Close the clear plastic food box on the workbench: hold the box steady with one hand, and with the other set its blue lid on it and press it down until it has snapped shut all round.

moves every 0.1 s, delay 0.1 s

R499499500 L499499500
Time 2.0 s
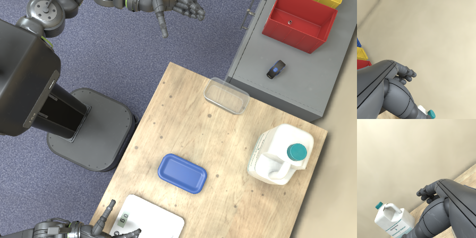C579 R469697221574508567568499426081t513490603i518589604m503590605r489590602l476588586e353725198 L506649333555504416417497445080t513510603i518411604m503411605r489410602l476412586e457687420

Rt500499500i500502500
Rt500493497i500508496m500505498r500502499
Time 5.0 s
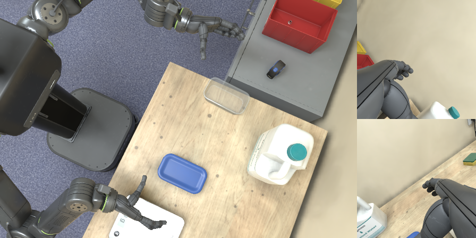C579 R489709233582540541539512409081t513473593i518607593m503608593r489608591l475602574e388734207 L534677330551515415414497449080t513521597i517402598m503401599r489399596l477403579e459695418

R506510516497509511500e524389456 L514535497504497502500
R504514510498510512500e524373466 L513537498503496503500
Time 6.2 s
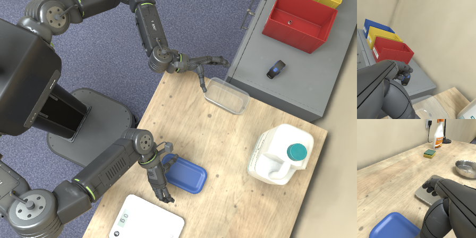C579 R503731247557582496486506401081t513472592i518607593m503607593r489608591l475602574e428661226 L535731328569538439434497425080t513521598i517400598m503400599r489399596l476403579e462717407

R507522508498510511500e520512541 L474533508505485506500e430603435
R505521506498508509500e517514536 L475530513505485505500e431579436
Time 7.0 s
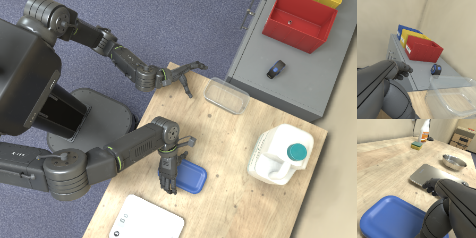C579 R506746251540591485469497405081t513472592i518607593m503607593r489608591l475602574e439669249 L522750332577550461455500411080t513522598i517400598m503400599r489399596l476403579e429759377

hold
hold
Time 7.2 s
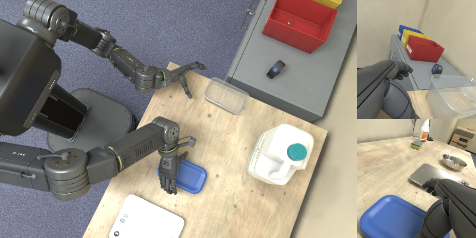C579 R506746251540591484469497405081t513472592i518607593m503607593r489608591l475602574e439670250 L522750332578550462456500410080t513521598i517400598m503400599r489399596l476403579e428759376

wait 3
R497498499 L498498499
hold
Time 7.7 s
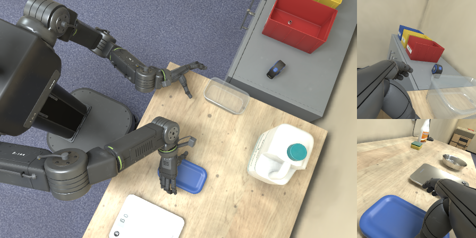C579 R506746251540591484469497405081t513472592i518607593m503607593r489608591l475602574e439670249 L522750332578550462456500410080t513522598i517400598m503400599r489399596l476403579e428759376

hold
R498499499
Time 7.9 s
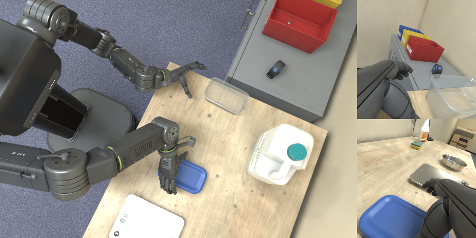C579 R506746251540591484469497405081t513472592i518607593m503607593r489608591l475602574e439669249 L522750332578550462456500410080t513522598i517400598m503400599r489399596l476403579e428759375

hold
hold
R504505499 L509502495500499500500t500498501i500502501m500502501r500502501l500501501e502503484
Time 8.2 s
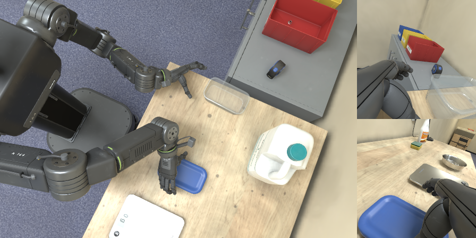C579 R506746250540591484469497405081t513472592i518607593m503607593r489608591l475602574e439669249 L522750332578550462456500410080t513522598i517400598m503400599r489399596l476403579e428759375

R508510498t500502501i500498501m500498501r500498501l500500501 L520505490t500495502i500505502r500504503l500503502e504504470
R509517498t500504502i500496502m500499500e505523503 L529508485t500498501i500504502m500502501r500502501l500502502e510503465
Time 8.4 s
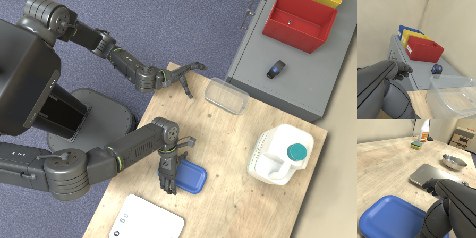C579 R507747250540590484469497405081t513472592i518607593m503607593r489608591l475602574e439670249 L523750331578550462456500410080t513521598i517401599m503400600r489401596l477404580e428760375

R507520498t500502501i500496502m500498501r500497502l501498502e504525501 L531509484t500498501r500503502l500502502e516499470
R504522499i500499500m500501500e504525500 L527508485500499499500t500494502i500503501m500502500e518497479
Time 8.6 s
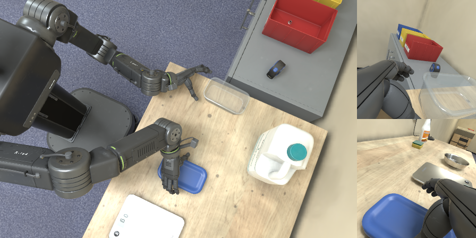C579 R509750250539591484469497405081t513474594i518604594m503606594r489606592l475601574e440673250 L529752329578550462457500410080t513518599i517404600m503402600r489402598l476406581e429760369

R501521500500500500500t500504502i500498501m500499500r500497502l501498502e502522501 L522505489t500497501i500503502m500504503r500504503l500504503
R500518500t500502502i500499502m500496503e501520500 L513502493t500494503i500508504m500510505r500509504l500507505
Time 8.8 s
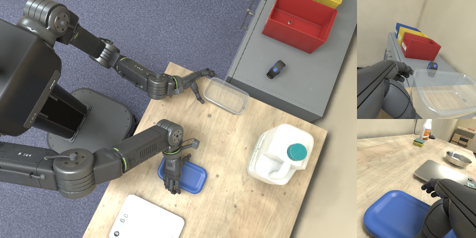C579 R509752250539591484469497405081t513474594i518603595m503606594r489605593l476600575e441677250 L532753327578550463457500410080t513517600i517405600m503402600r489404599l477407582e432760365

R499514500t500501501i500501500m500499500 Lt500492504i500509504m500511504r500512503l500511506
R499509500t500506503i500497501m500499501 L501499498i500510503m500512502r500512501l500510506
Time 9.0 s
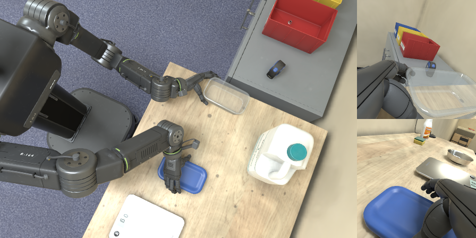C579 R510756250539591485469497405081t513477595i518603596m503604596r489603594l476599577e441680250 L536754326579550463457500410080t513513602i517410603m503409604r489410602l476412585e434759363

Rt500500501i500499501m500499502 Lt500491502i500508501m500510501r500511500
R498502500t500501501i500497502m500499501 Lt500492501i500507501r500505500l500502501
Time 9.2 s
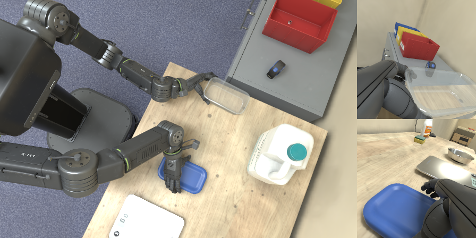C579 R510758250539591485469497405081t513479597i518601596m503604595r490603594l476599577e441682250 L536754325579550463457500410079t513508604i517416605m503416605r490418602l476418589e435759363

Rt500504502i500496503m500498501r500496503l500496503 Lt500505498i500501500m500505500r500503500l500501501
Rt500511505i500492504m500496502r500494504l500495504 Lt500500501i500504501m500501500r500502500l500503501
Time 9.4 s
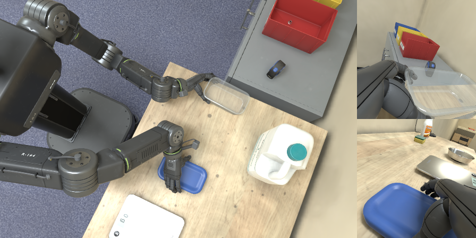C579 R510758250539591485469497405081t513479597i518600597m503603597r490602594l476599577e441683250 L536754325579550463457500410074t512506604i517418605m503419605r490422602l476420590e435759363

Rt500498499i500499501m500499502r500499501l500499501 Lt501490502i500507501m500502500
Rt500494497i500502499m500494504r500496503l500499502 Lt501482503i500510501m500504500
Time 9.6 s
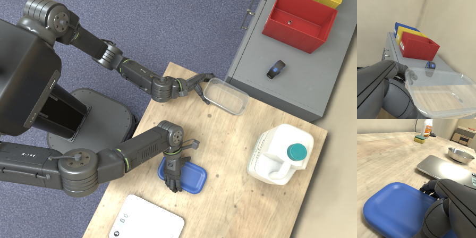C579 R510758250539591484469497405081t513483599i518597599m503601598r490598597l476596579e441683250 L536754325579550463457500410076t512509604i517419605m503420605r490423602l477423591e435759363

Rm500490507r500491505 Lr500501500
Rt500501500i500499500m500497501r500496503l501500500 Lt500483503i500515501m500509500r500505500l500501500
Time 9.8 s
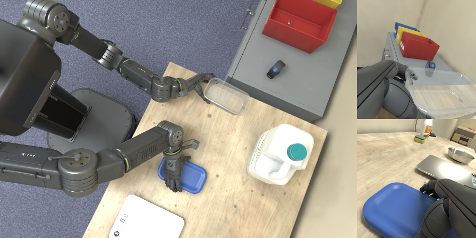C579 R510758250539591485469497405081t513478597i518599598m503598600r490597598l476596579e441683250 L536754325579550463457500410073t513505604i517419605m503420605r490423602l477425592e435759363

Rt500508503i500496502m500502498r500499501
Rt500508504i500495503m500503498r500499500
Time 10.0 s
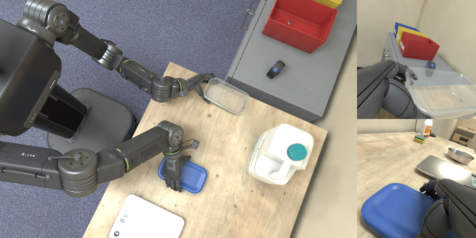C579 R509758250539591484469497405081t513479597i518598598m503595602r490594600l477596580e441683250 L536754325579550463457500410073t512506604i518420605m503422605r490426602l478427592e435759363

Rt500506503m500501499l499500500 Lt500481503i500514500m500506500
Rt500506503i500496502m500499501r500498501
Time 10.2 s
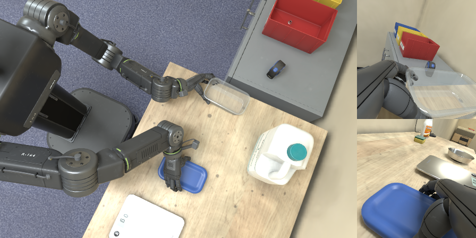C579 R509758250539591484469497405081t513483599i518596600m503597600r490595600l477596579e441683250 L536754325579550463457500410073t512507604i518420605m503422605r490428602l478429593e435759363

Rt500507503i500495502m500498501r500498501
Rt500508502i500494502m500497501r500497502
Rt500509503i500493503m500497501r500497501l500499501
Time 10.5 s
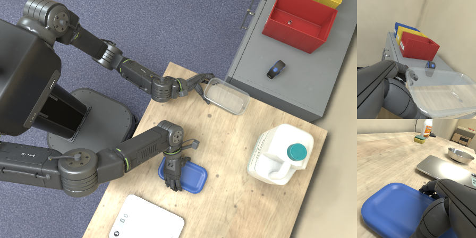C579 R509758250539591484469497405081t513485601i518595600m503596601r490594600l476596579e441683250 L536754325579550463457500410073t512507604i518421605m503422605r490428602l478429593e435759363

Rt500510503i500492503m500497501r500496501
Rt500511503i500491503r500495501
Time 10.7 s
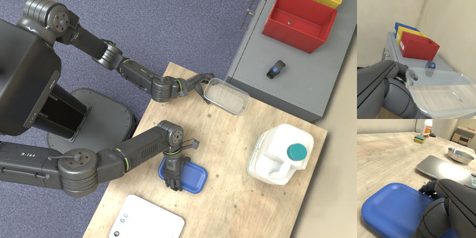C579 R509758250539591484469497405081t513486601i518595601m503594602r490593601l476596580e441683250 L536754325579550463457500410073t512507604i518421605m503422605r490428602l478429593e435759363

Rt500513503i500490503m500497501r499497501
Rt499514504
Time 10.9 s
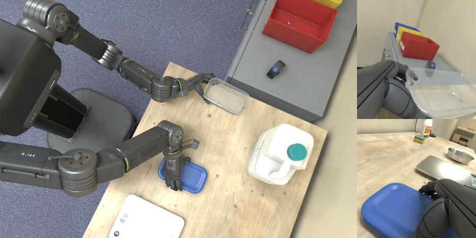C579 R509758250539591484469497405081t513486601i518594601m503593602r490592601l476596580e441683250 L536754325579550463457500410073t512507604i518421605m503422605r490428602l478429593e435759363

hold
Ri499490504 Lt501481503i499513501m501506500l499498499
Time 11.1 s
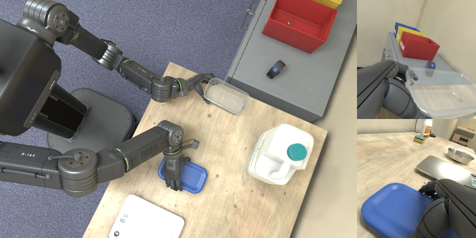C579 R509758250539591484469497405081t513486601i518594601m503593602r490592601l476596580e441683250 L536754325579550463457500410073t512507604i518421605m503422605r490428602l478429593e435759363

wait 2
R499497499
R499492499
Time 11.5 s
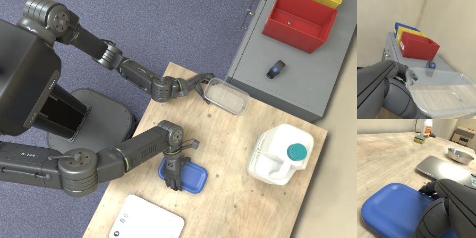C579 R509758250539591484469497405081t513486601i517595601m503593602r490592601l476596580e441683250 L536754325579550463457500410073t512507604i518420605m503422606r490428602l478429593e435759363

R499481500500500500500e500484504
R499469501500499500500e498474503 L498499499500501500500
